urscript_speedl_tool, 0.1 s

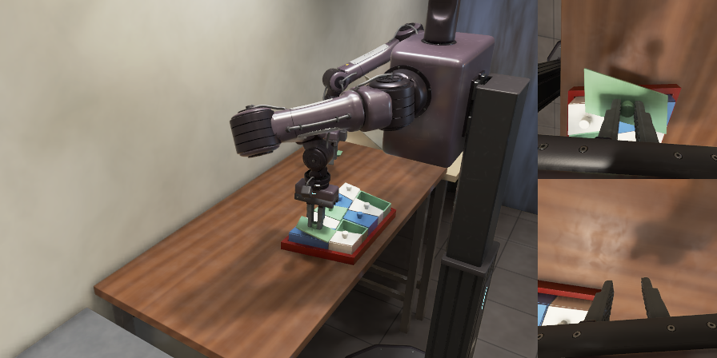R 218 786 1651, 0 100 -1, 33 1 94, 36. L 122 772 1206, 0 100 0, -88 0 47, 17. Base. Camera 1739, 0 46 89, 100 1 0

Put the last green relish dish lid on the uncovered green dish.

speedl(in_tool([0.067, 0.186, 0.003, -0.01, 0.03, 0.91]), a=5) # right
rq_move(172) # right
speedl(in_tool([-0.238, -0.030, -0.002, 0.02, -0.01, 0.08]), a=5) # left
rq_move(232) # left
set_base([0.000, 0.000, 0.00])
